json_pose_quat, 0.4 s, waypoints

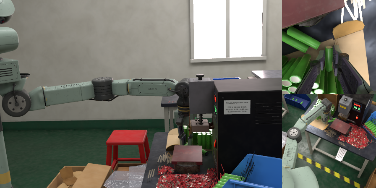R 783 -412 26, 7 7 -100, -42 91 3, 17. Camera -159 -1353 529, 59 78 -21, 79 -61 -6
{"arm": {"position": [0.783, -0.412, 0.026], "rotation": [0.039, -0.213, 0.976, 0.025], "gripper": 0.017}}

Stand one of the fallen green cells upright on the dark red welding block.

{"arm": {"position": [0.729, -0.407, 0.095], "rotation": [-0.102, -0.308, 0.938, -0.124], "gripper": 0.000}}
